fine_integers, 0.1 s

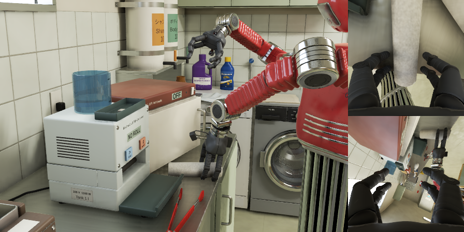R 321 -424 381, 77 35 -53, -59 70 -40, 71, tips 18 -44 147, 18 44 147, -18 44 147, -18 -44 147. L 417 -223 32, 2 -35 -94, -48 -82 30, 70, tips 18 43 147, 18 -43 146, -18 -43 146, -18 43 146. Camera 1122 782 527, -48 -84 -25, -87 50 0
32105,-42406,38140,-9344,19080,-329,7137,1842,-4358,14688,1842,4379,14651,-1842,4379,14652,-1842,-4380,14651,41735,-22278,3200,27085,-6938,1540,7001,1842,4302,14679,1842,-4299,14643,-1842,-4299,14643,-1842,4300,14642

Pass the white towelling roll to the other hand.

32127,-42429,38105,-9344,19081,-331,7224,1842,-4357,14693,1842,4385,14600,-1842,4384,14601,-1842,-4386,14600,41734,-22275,3210,27082,-6938,1544,6731,1842,4102,14679,1842,-4099,14643,-1842,-4100,14643,-1842,4100,14642
